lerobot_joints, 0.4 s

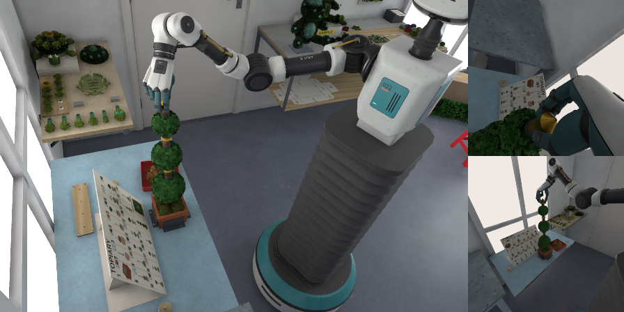R joints 68 33 59 50 -106 -45, 589 -439 571, 2 2 -100, 77 64 2, 17, tips 15 29 124, 23 59 126, 6 62 125, -10 43 56, -22 42 51. Torso joints 455. Base. Camera 1036 241 1197, -53 -46 -71, -73 68 11
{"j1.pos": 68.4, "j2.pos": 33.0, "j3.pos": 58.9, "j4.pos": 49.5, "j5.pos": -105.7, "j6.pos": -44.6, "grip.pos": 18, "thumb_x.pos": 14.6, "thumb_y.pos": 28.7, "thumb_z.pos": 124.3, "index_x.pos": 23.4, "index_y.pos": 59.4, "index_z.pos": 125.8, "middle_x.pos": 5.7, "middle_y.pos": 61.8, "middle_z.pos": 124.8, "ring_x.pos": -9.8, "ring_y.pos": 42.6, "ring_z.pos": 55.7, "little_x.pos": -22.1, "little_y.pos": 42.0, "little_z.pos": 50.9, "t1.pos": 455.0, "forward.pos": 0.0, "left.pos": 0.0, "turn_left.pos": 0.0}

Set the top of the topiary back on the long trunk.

{"j1.pos": 64.2, "j2.pos": 32.8, "j3.pos": 66.1, "j4.pos": 45.4, "j5.pos": -103.6, "j6.pos": -34.0, "grip.pos": 2, "thumb_x.pos": 17.1, "thumb_y.pos": 52.8, "thumb_z.pos": 116.3, "index_x.pos": 21.2, "index_y.pos": 45.5, "index_z.pos": 120.9, "middle_x.pos": 5.5, "middle_y.pos": 51.2, "middle_z.pos": 120.1, "ring_x.pos": -9.9, "ring_y.pos": 42.4, "ring_z.pos": 55.7, "little_x.pos": -21.8, "little_y.pos": 42.0, "little_z.pos": 51.0, "t1.pos": 455.0, "forward.pos": 0.0, "left.pos": -0.1, "turn_left.pos": 0.0}
